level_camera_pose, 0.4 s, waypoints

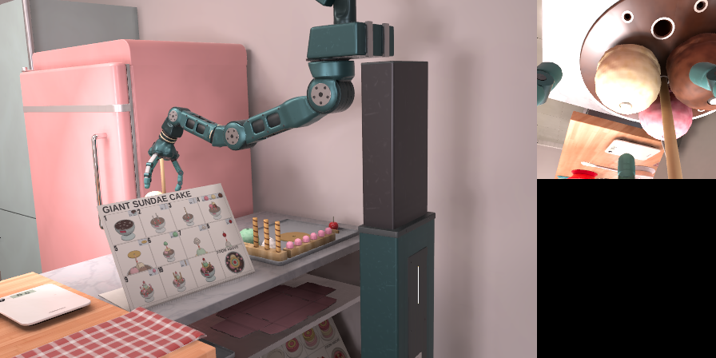R -391 313 1860, -18 93 -32, 67 -12 -73, 120, tips 0 -69 152, 59 34 153, -59 34 153. Base. Camera 563, -1 16 99, 100 4 0
R402578715482593468567488427120t500500500i500500500m500500500 B500500500

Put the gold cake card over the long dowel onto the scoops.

R413576724459577450524456413131t500495500i506503500m496502500
